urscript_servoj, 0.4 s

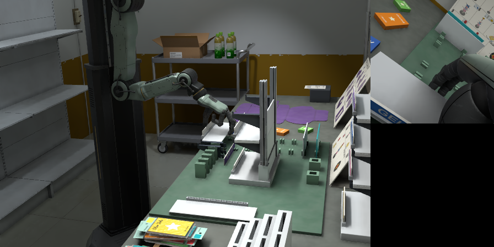R joints -26 -14 122 7 -72 -11, 417 207 70, 0 -1 -100, 80 60 0, 89, tips 19 3 149, 31 111 150, 8 111 150, -13 50 69. Torso joints 717. Base. Camera 1916 -996 705, -79 54 -30, 58 81 -5
servoj([-0.4473, -0.2371, 2.1318, 0.1157, -1.2622, -0.1915])
rq_move(57)
set_thumb([0.019, 0.003, 0.149])
set_index([0.031, 0.111, 0.150])
set_middle([0.008, 0.111, 0.150])
set_ring([-0.013, 0.050, 0.069])
set_torso([0.717])
set_base([0.000, 0.000, 0.0000])

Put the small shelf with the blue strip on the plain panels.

servoj([-0.4429, -0.1367, 2.3355, 0.1129, -1.5684, -0.1596])
rq_move(90)
set_thumb([0.020, 0.020, 0.149])
set_index([0.030, 0.104, 0.150])
set_middle([0.008, 0.103, 0.149])
set_ring([-0.013, 0.052, 0.068])
set_base([0.000, 0.000, 0.0006])
